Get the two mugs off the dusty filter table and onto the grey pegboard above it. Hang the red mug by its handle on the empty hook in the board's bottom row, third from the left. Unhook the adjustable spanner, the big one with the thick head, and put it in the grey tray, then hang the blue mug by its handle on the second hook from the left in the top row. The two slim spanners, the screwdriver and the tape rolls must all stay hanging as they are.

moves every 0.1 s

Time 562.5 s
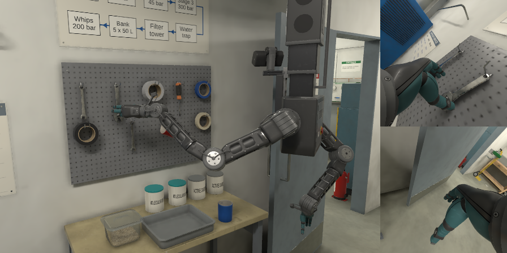C509 R661710628494600499546504588096t515488623i521606624m504606625r487607622e714604639 L414532610446506584584500554078t515500624i524408626m506405625r490460566e526582550

L486498522t500495500i500510500m500512500e495486516
L486500521t500492500i500511500m500512500
L487499519t500489500i500511500m500512500
L489500518t500489500i500506500m500505500
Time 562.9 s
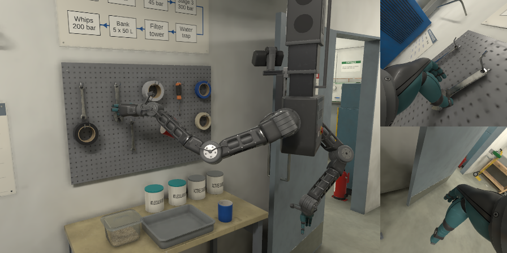C509 R661710628494600499546504588096t515488623i521606624m504606625r487607622e714604639 L408531619446506584584500554053t515489625i524420626m506422625r490460566e523577557

L490500516t500491500i500505500m500504500
L491501514t500497500i500504500
L492501512t500497500
L493500512t500496499i500504499m500503499r500500499
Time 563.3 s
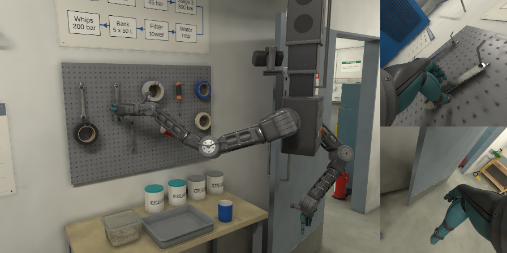C509 R661710628494600499546504588096t515488623i521606624m504606625r487607622e714604639 L404531625446506584584501554040t515481625i524426626m506426625r490460566e522572562

L493501511t499500500i500501500m500501500r500500499
L494500509t500499500i500499500r501500500
L495500506t500501500r500500501
L497500504i500499500m500499500
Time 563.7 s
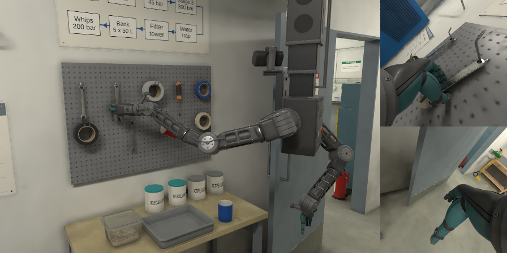C509 R662710628494600499546504588096t515488623i521606624m504606625r487607622e714604639 L402531628446506584584500554037t515480624i523428625m506427625r490460566e522569566

L498500504
L498500504
hold
Li501496501
Lt501498501
hold
Li501495501
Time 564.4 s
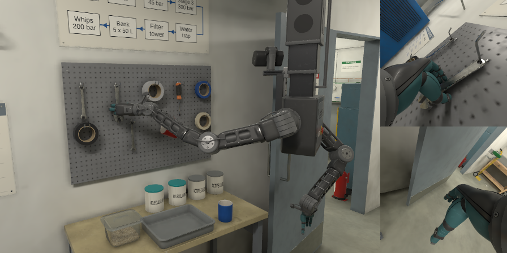C509 R662710628494600499546504588096t515488623i521606624m504606625r487607622e714604639 L402531628446506584584500554038t515480625i524428625m506426625r490460566e522568566

L500500503t501494499i500501500m500502499
L504499498t501484497i499507499m500507498r500500497
L505499496t502476494i499513498m500511497
Li499511498m500510498r500500497
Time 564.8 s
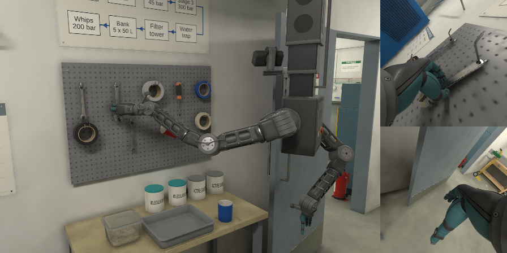C509 R662710628494600499547504588096t515488623i521606624m504606625r487607622e714604639 L403531627446506584584500554018t516466622i523435625m506432624r490460564e522570565

Lt500492498m500506499r500500497
Lt499503501i500501500m500501501r500500497
Lt499516504i501492502m500493503r500500497
Lt499509503i501498501m500498502r500499498
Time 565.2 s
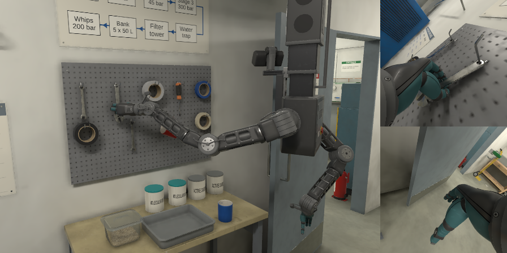C509 R662710628494600499546504588096t515488623i521606624m504606625r487607622e714604639 L403531627446506584584500554017t515467623i523436625m506434624r490460561e522570565

L501500499t501492498i500506499m500506499r500499500
L501500498t500496501i500504500m500505500r500500506
Lt500497500i499500500m500501500r500501506
Lt501484495i499506498m500507497r500500503
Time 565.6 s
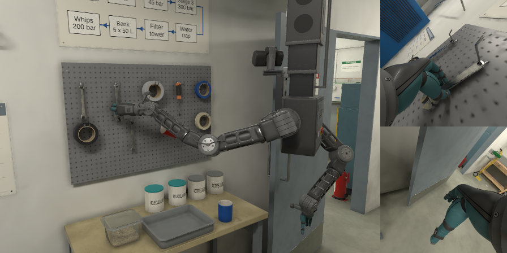C509 R661710628494600499546504588096t515488623i521606624m504606625r487607622e714604639 L403531626446506584584500554020t515470625i523436625m506434626r490460565e522571564

Lt503471489i498512496m499513494r500500497
Lt503470487i498514495m499514493r500500497
Li498515495m499516493r500500497
Lt503472488r500500497
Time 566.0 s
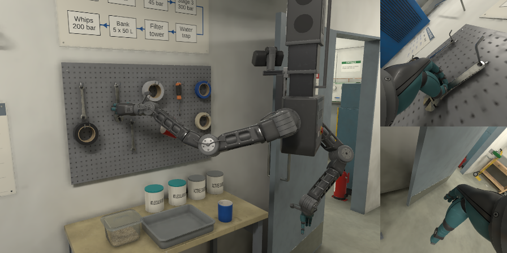C509 R661710628494600499546504588096t515488623i521606624m504606625r487607622e714604639 L403531626446506584584500554000t516451618i523444623m506445621r490459562e522571564

Lt502486494i499507498m500509497
Lt501492497i499507498m500503500r500499497
Lt499516506i501497502m501494504r500500506
L500499501m500494504r500501506
